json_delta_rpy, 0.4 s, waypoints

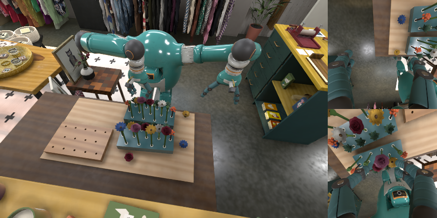R 449 24 283, -3 0 -100, -22 -97 1, 58, tips 0 -38 146, 12 37 146, -12 37 147. L 426 395 324, 0 0 -100, 0 -100 0, 126, tips 0 75 145, 12 -74 147, -12 -74 147. Base. Camera 934 208 823, -61 -8 -79, -19 98 5

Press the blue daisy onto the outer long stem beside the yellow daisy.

{"right": {"position": {"x": 0.1, "y": 0.0, "z": -0.2}, "thumb": {"thumb_x": 0.0, "thumb_y": -0.3, "thumb_z": 0.0}, "index": {"index_x": 0.0, "index_y": 0.4, "index_z": 0.0}, "middle": {"middle_x": 0.0, "middle_y": 0.9, "middle_z": 0.0}}, "left": {"position": {"x": 0.2, "y": -0.2, "z": 0.0}}, "base": {"forward": 2.2, "left": 27.5, "turn_left": 3.5}}
